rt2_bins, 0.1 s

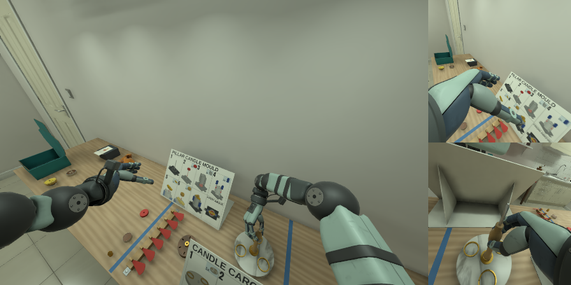R 449 -138 150, -45 -29 -84, -54 84 -1, 18, tips 13 23 104, 22 53 105, 5 55 105, -8 34 51. L 454 252 440, 63 -55 -55, -66 -75 0, 81, tips 13 10 103, 18 -89 104, 3 -89 105, -11 -90 102. Base. Camera 145 9 746, 85 7 -51, 8 -100 0

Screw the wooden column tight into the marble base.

0 128 127 128 128 127 94 245 128 128 128 128 128 128 128 128 128 128 128 128 128 128 128 128 128 128 0 128 128 128 128 128 128 128 128 128 128 128 128 128 128 128
